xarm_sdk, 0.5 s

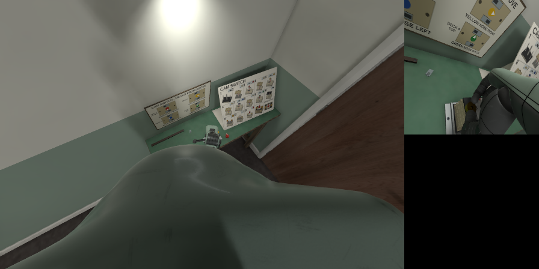R 501 -156 72, 3 -1 -100, 94 -33 3, 8, tips 22 37 128, 24 74 130, 8 53 83, -13 48 74. Camera 91 -14 965, 44 -10 -89, -22 -98 0
arm.set_servo_cartesian([500.9, -156.5, 71.7, 178.4, 0.0, 70.5])
arm.set_gripper_position(56)
arm.move_thumb(22.1, 36.6, 128.2)
arm.move_index(23.8, 73.9, 130.1)
arm.move_middle(8.4, 52.8, 83.3)
arm.move_ring(-13.5, 48.5, 74.4)

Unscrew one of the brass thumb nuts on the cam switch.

arm.set_servo_cartesian([502.0, -156.3, 71.0, 178.3, 0.1, 100.0])
arm.set_gripper_position(0)
arm.move_thumb(22.4, 42.2, 125.9)
arm.move_index(24.7, 67.4, 127.2)
arm.move_middle(8.4, 53.8, 76.4)
arm.move_ring(-13.5, 50.3, 68.6)
